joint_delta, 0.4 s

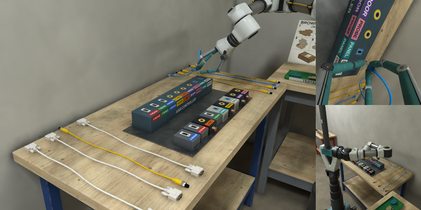R joints 105 69 -107 127 -134 81 -87, 552 -352 139, 62 -33 -71, 61 -36 70, 11, tips 0 -16 200, 8 4 200, -9 6 201. Torso joints 370. Base. Camera 534 947 532, 15 -90 -41, -99 -17 0

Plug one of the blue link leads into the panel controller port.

R461504479510407454510504t500500500i479501493m523495491 B500500500
